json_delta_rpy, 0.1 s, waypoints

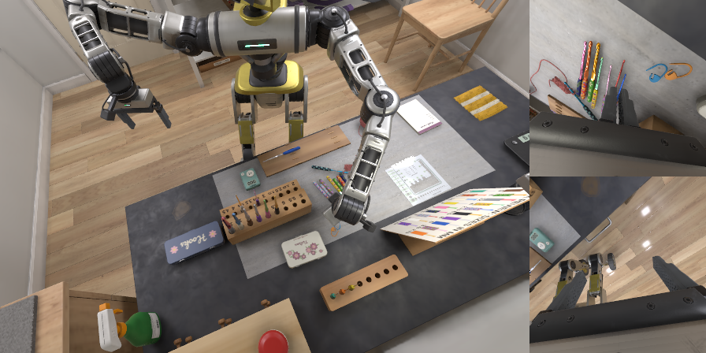R 323 -336 254, 0 0 -100, 0 -100 0, 110. L 496 254 36, -42 4 -91, 58 -75 -31, 6. Base. Camera 822 113 835, -47 -12 -87, -6 99 -10

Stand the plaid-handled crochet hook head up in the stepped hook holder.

{"right": {"position": {"x": 0.1, "y": 0.6, "z": -0.4}}, "left": {"position": {"x": -5.2, "y": -4.1, "z": -8.4}, "rotation": {"roll": -1.0, "pitch": 0.0, "yaw": -0.4}, "grip": 0.07}, "base": {"forward": 0.0, "left": 0.6, "turn_left": 0.0}}
